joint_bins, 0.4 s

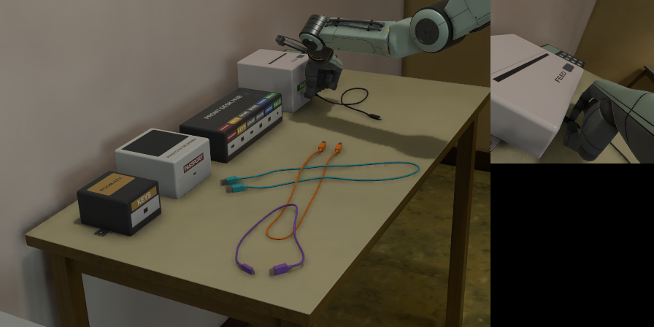R joints 52 48 37 -36 -68 90, 463 -664 29, 17 -14 -98, -63 -78 0, 0, tips 22 42 128, 25 65 131, 9 54 76, -14 52 67. Torso joints 642. Base. Camera 941 1376 805, -12 -90 -42, -99 16 -5

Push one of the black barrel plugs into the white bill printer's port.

127 136 112 126 134 134 0 128 128 128 128 127 127 128 128 128 128 128 128 128 128 128 128
